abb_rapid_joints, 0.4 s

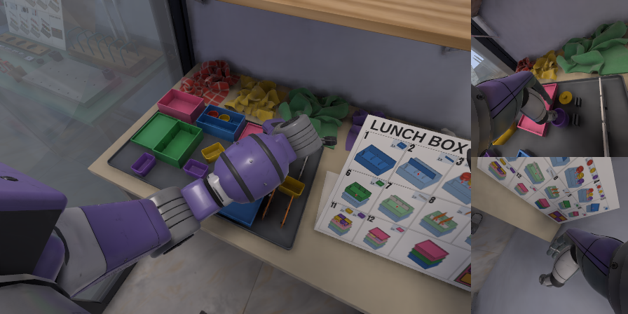R joints -12 147 23 132 114 -78 71, 261 -272 281, -79 -26 -55, 60 -48 -64, 46, tips 15 16 124, 21 78 125, 4 78 125, -12 79 122. L joints 48 4 -35 86 -21 -89 66, 558 90 52, 8 5 -100, -82 -56 -9, 8, tips 15 -30 125, 15 -63 126, 7 -44 74, -10 -40 66. Torso joints 468. Base. Head 24 54. Camera 136 30 566, 54 24 -81, 41 -91 0
T_ROB_R: MoveAbsJ [-12.5,146.6,22.7,131.9,113.9,-78.5,70.9], vmax, fine, tool0;
T_ROB_R: g_MoveTo 46.3;
T_ROB_R: Set_thumb [15.1,16.4,123.8];
T_ROB_R: Set_index [21.0,77.6,125.4];
T_ROB_R: Set_middle [4.1,77.7,125.0];
T_ROB_R: Set_ring [-12.4,78.6,121.8];
T_ROB_L: MoveAbsJ [48.0,3.7,-35.4,85.8,-20.8,-88.7,65.9], vmax, fine, tool0;
T_ROB_L: g_MoveTo 8.4;
T_ROB_L: Set_thumb [14.8,-30.1,124.6];
T_ROB_L: Set_index [15.4,-62.9,125.8];
T_ROB_L: Set_middle [6.7,-44.1,74.1];
T_ROB_L: Set_ring [-10.0,-40.3,66.1];
Set_torso [467.9];
Set_base [0.0,0.0,0.0];
Set_head [24.0,54.0];

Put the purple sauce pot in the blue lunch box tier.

T_ROB_R: g_MoveTo 46.1;
T_ROB_R: Set_thumb [15.0,16.7,124.3];
T_ROB_R: Set_index [20.9,77.8,125.4];
T_ROB_R: Set_middle [4.0,77.6,125.1];
T_ROB_R: Set_ring [-12.5,78.7,121.7];
T_ROB_L: MoveAbsJ [47.9,3.5,-35.3,83.4,-21.1,-86.4,66.8], vmax, fine, tool0;
T_ROB_L: g_MoveTo 8.1;
T_ROB_L: Set_thumb [15.0,-30.1,124.6];
T_ROB_L: Set_index [15.4,-63.2,125.8];
T_ROB_L: Set_middle [6.7,-44.0,74.1];
T_ROB_L: Set_ring [-10.0,-40.4,65.6];
Set_base [-0.1,0.3,0.0];
